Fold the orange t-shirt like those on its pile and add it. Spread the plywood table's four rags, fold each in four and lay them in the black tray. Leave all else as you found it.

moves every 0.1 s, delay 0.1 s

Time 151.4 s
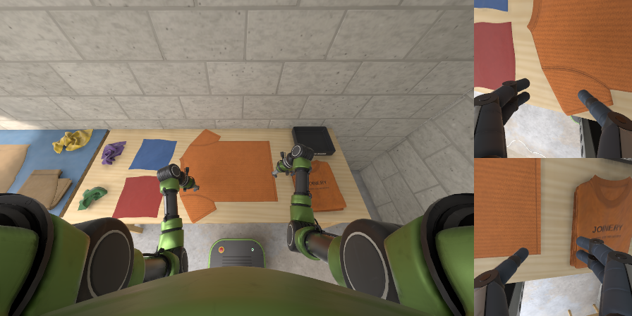C558 R569706350520598508597479510073t500454646i512543646m488543646e559654262 L430712331474596508596526502074t500548646i512457647m488457647e446656241 E500558

R489482472499520508500t500505500i500495500m500495500 L522475462501478490500t500496500i500505500m500505500
R488482472499520508500t500505500i500496500m500496500 L523472463500478489500t500496500
R487481471499520509500t500505500i500495500m500495500 L524470463500479489500t500495500i500505500m500505500
R486479471499519509500t500505500i500496500m500496500 L526468463499479488500t500495500i500504500m500504500
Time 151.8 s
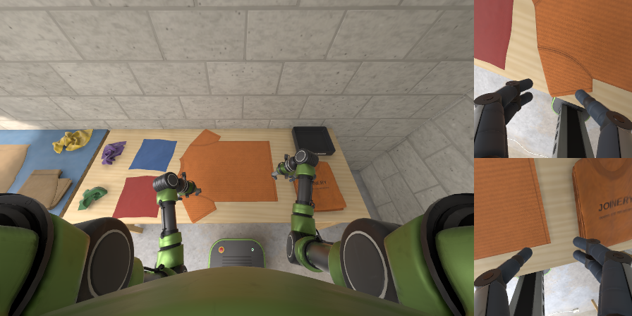C558 R565700342513599504599487489062t500459646i512538646m488538646e558655254 L437705319482598504595516526065t500543646i512462647m488462647e450654228 E500558

R485478472499518509500t500506499i500495500m500495500 L526468464499480488500t500495500i500504500m500504500
R486480475498515509500t500515497i500489498m500489498 L523470469499482489500t500495500
R488484480498512507500t500504500i500497500m500497500 L519476475499486490500t500498500
R492489487499508505500t500498501i500501501m500501501 L512484484t500492498i500507499m500507499
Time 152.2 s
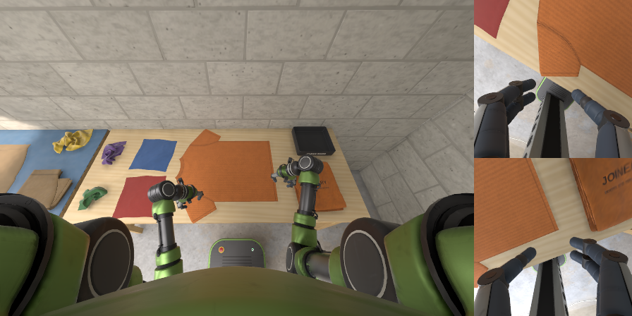C558 R561694334504600501595497469048t500467645i512532646m488532646e556656245 L445695308494600501588505546055t500538646i512466647m488466647e453651217 E500558

Ri500504501m500504501 Lt500498500i500501500m500501500
Lt500494499i500504500m500504500
Rt500499500 Lt500501500i500498500m500498500
Lt500501500i500498500m500498500
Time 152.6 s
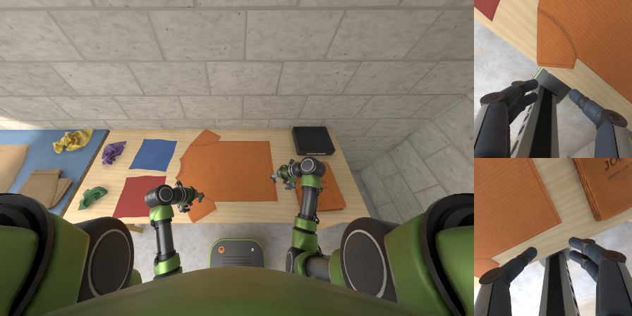C558 R559691331500600500593500463050t500466646i512533647m488533647e555656242 L448691305500600500585500553047t500533645i512469646m488469646e454650213 E500558

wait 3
R500499498 L500499498
hold
hold
R500500498
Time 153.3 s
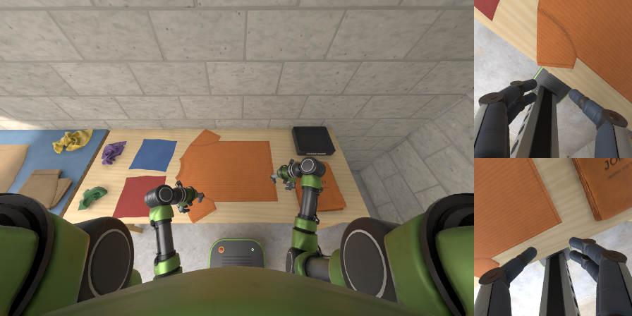C558 R559691330500600500593500463050t500466646i512533647m488533647e555656242 L448691304500600500585500553049t500534645i512467646m488467646e454650213 E500558

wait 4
R500502499 L500503499
R500507499e500508501 L500508499e501508498
R500514499e500516501 L500515498e500515499
R500522499e500524501 L500522498e500523499
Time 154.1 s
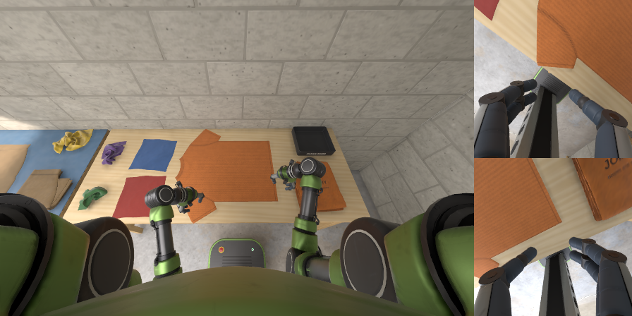C558 R559692330500600500593500463050t500466646i512533647m488533647e555657242 L448692304500600500585500553049t500534645i512467646m488467646e454650212 E500558

R500528499e500527500 L500528499e500527499
R500533499e500528499 L500533499e500528499
R500532499e500529499 L500532499e500528499
R500530499e500529500 L500530499e500528499
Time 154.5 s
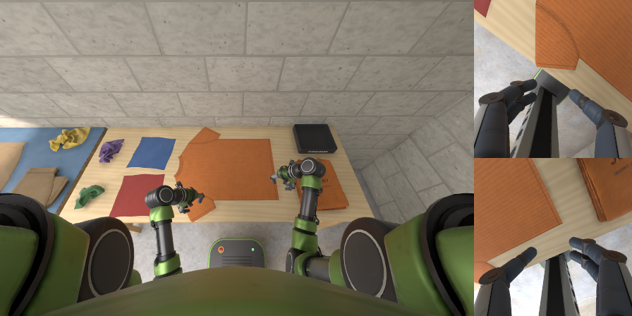C558 R559692330500600500593500463050t500466646i512533647m488533647e555656242 L448692304500600500585500553049t500534645i512467646m488467646e454649212 E500558

R500529499e500529500 L500529499e500528499
R500529499e500529500 L500529499e500528499
R500529499e500529500 L500529499e500528499
R500528499e500529501 L499528500e500529500
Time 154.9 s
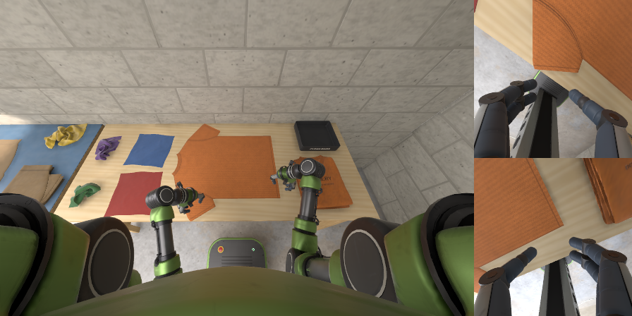C558 R559693330500600500593500463050t500466646i512533647m488533647e555656241 L448693304500600500585500553049t500534645i512467646m488467646e454649212 E500558

R500528499e500529501 L499528500e500529500
R500528499e500529501 L499528500e500529500
R500528500e500529501 L500528499e500528499
R499527500e500529501 L500528499e500528499
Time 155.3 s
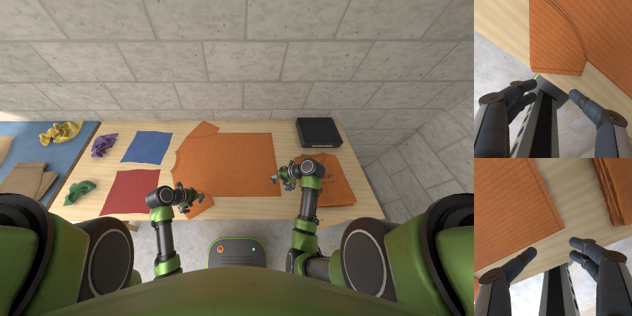C558 R559693330500600500593500463050t500466646i512533647m488533647e555656241 L448693304500600500585500553049t500534645i512467646m488467646e454649212 E500558

R499528499e500529500 L500528499e500528499
R500528499e500529500 L500528499e500528499
R500527499e500529500 L500527499e500528499
R500527499e500529501 L500527499e500528499
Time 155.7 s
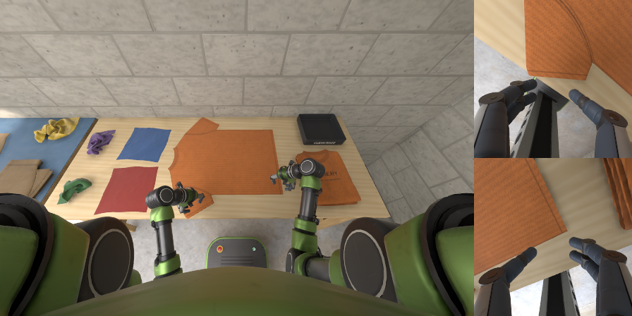C558 R559693330500600500593500463050t500466646i512533647m488533647e555656241 L448693304500600500585500553049t500534645i512467646m488467646e454649212 E500558

R500525499e500529501 L500525499e500529500
R500522499e500529502 L500522499e500529500
R500516499e500523502 L500516500e500523501
Re500514502 L500510500e500514500
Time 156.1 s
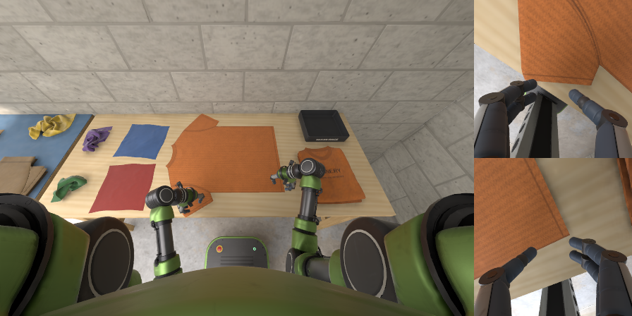C558 R559692330500600500593500463050t500466646i512533647m488533647e555656242 L448692304500600500585500553049t500534645i512467646m488467646e454649212 E500558

R500504499
L500502499
hold
hold
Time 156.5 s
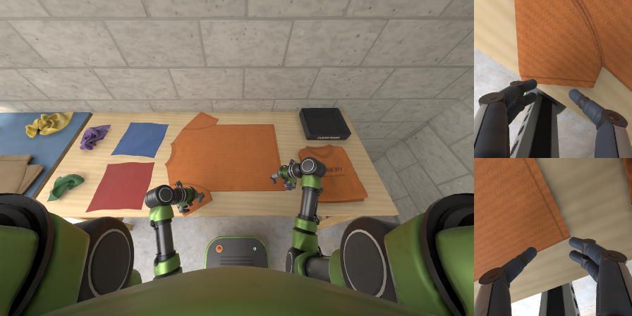C558 R559691330500600500593500463050t500466646i512533647m488533647e555656242 L448691304500600500585500553049t500534645i512467646m488467646e454649213 E500558

hold
R499503500 L500503499
R499506500 L500506500
R499510500 L500511501501499500500
R499513501 L500514501
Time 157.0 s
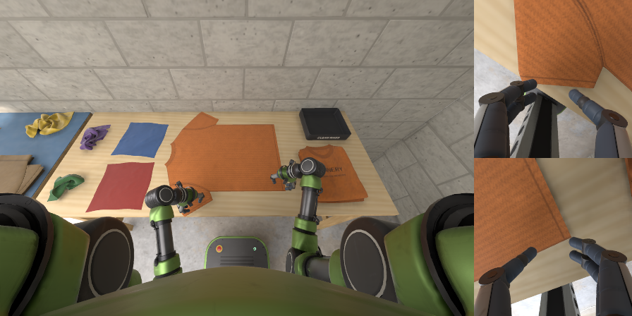C558 R559692330500600500593500463050t500466646i512533647m488533647e555656242 L448692304500600500585500553049t500534645i512467646m488467646e454649212 E500558

R498516501 L500516501
R498517501 L501517502
R498517501 L501517502
R498517501 L501517502
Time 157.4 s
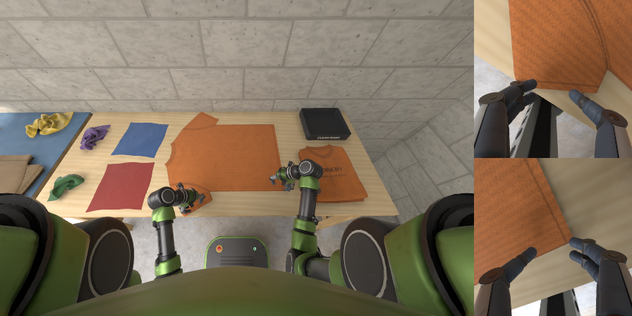C558 R558697331500600500593500463050t500466646i512533647m488533647e555656241 L448697305500600500585500553049t500534645i512467646m488467646e454649212 E500558

R498515501 L500515502
R498512500 L500512501
R499507500
L500504500
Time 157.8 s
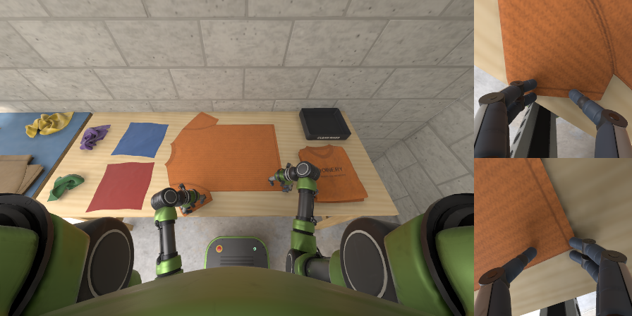C558 R558702331500600500593500463050t500466646i512533647m488533647e555656241 L449702306500600500585500553049t500534645i512467646m488467646e454649212 E500558

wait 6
R500500500
hold
hold
R499501501 L500501500
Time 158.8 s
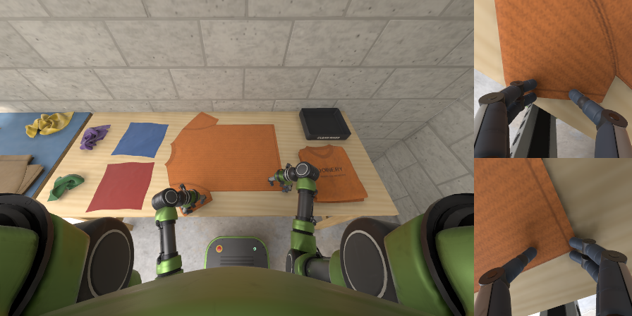C558 R558703331500600500593500463050t500466646i512533647m488533647e555656241 L449703306500600500585500553049t500534645i512467646m488467646e453649212 E500558

R498503501 L500502500m500499501
R498504502 L499503501
R498504502 L499504501
R498504502t500499500
R498504501499500500500
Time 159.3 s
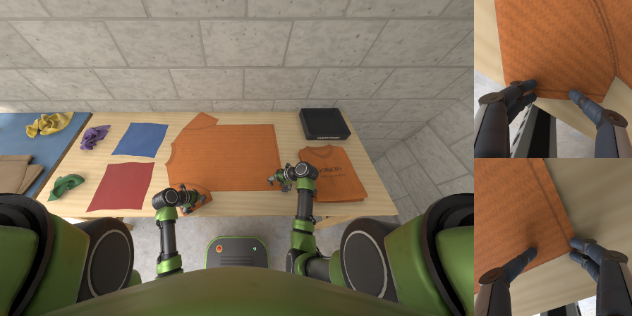C558 R557703332500600501593500463050t500467645i512534646m488533647e555656242 L448703306500600500585500553049t500534645i512467646m488467646e453650213 E500558

R499504501
Lt500501501
Rt500498501i500498501 Li500499501
hold
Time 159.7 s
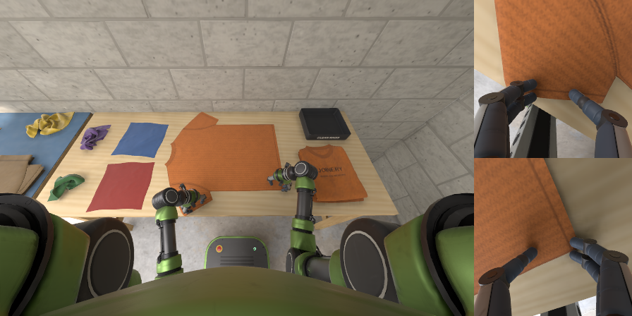C558 R557703333500600500593500463050t500467645i512534646m488533647e555656243 L448703307500600500584500554049t500534646i512467646m488467646e453650214 E500558

Rt500500501i500496501m500498500 Lt500499500
Rt500506499i500495499m500495499 Lt500494499i500504500m500504500
R499503500t500513497i500490498m500489498 L499503501t500488497i500509498m500509498
Rt500522493i500483496m500483496 Lt500480494i500516496m500516496
Rt500521493i500483496m500484496 L500502500t500479493i500518496m500518496
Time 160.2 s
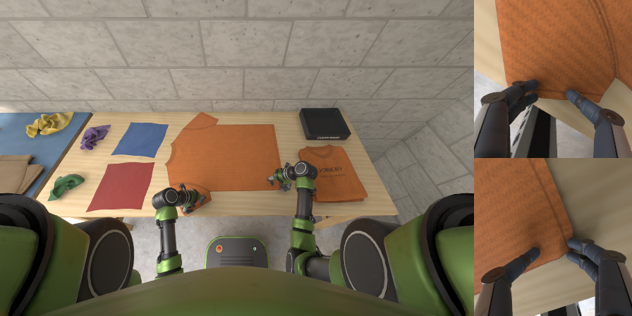C558 R557703333500600500593500463036t500475644i512528645m488526645e555656243 L448703307500600500585500553037t500526644i512472646m488472645e453650213 E500558

Rt500511497i500490499m500490498 Lt500488497i500511498m500511498
Rt500502502i500497501m500497501 Lt500498501i500504501m500504501
Rt500497503i500501502m500501502 Lt500503503m500500502
Rt500496503i500502502m500502502 Lt500504503i500498502m500498502
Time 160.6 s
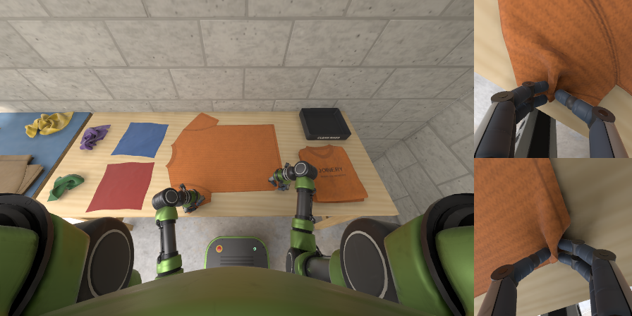C558 R557703333500600500593500463011t500488641i512516643m488515644e555656242 L448703306500600500585500553011t500512641i512485644m488485643e453650213 E500558

Rt500492503i500506503m500506502 Lt500507503i500494502m500494502
Rt500488503i500510503m500510502 Lt500512503i500490502m500490502
Rt500488502i500511502m500510501 Lt500512502i500489502m500489502
Rt500489502i500511502m500507501 Lt500511502i500490502m500490502
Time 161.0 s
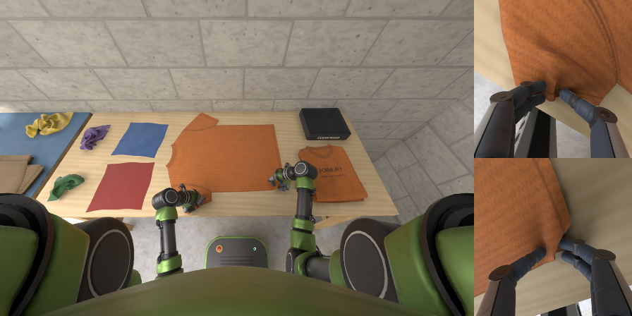C558 R557703333500600500593500463028t500477645i512520645m488523646e555656242 L448703306500600501585500553027t500523644i512478646m488479645e453650213 E500558

Rt500492501i500510502 Lt500509501i500492501m500491502
Rt500493501i500509502 Li500493501
Ri500508502 Lt500505501m500494502
Rt500502500i500500501m500498500 Lt500497500i500502500m500501500
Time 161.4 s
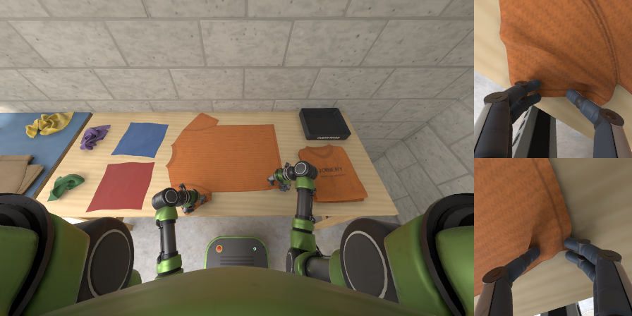C558 R557703333500600500593500463038t500471645i512526646m488526647e555656242 L448703306500600501585500553039t500530645i512473646m488474646e453650213 E500558

Rt500512497i500493499m500492498 Lt500487497i500510498m500508498
Rt500521493i500486496m500485495 Lt500477492i500517495m500516495
Rt500523491i500482495m500483494 Lt500477491i500518495m500518495
Rt500513496i500489497m500489497 Lt500488496i500511498m500511498
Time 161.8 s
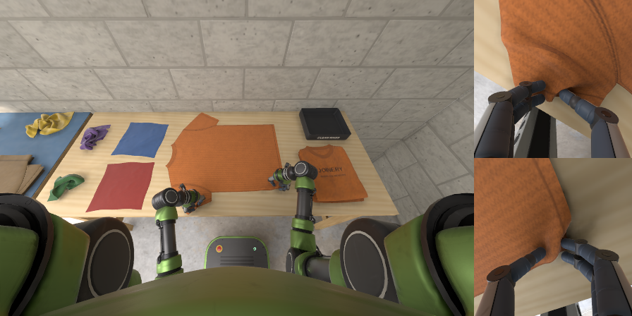C558 R557703333500600500593500463016t500485641i512518644m488517644e555656242 L448703306500600500585500553013t500514641i512484643m488484643e453650213 E500558

Rt500501502i500497501m500498501 Lt500500502i500503501m500503501
Rt500496503i500501502 Lt500504504m500499502
Rt500494503i500503502m500504502 Lt500506504i500496502m500496502
Rt500491504i500508503m500508503 Lt500510504i500492503m500491503
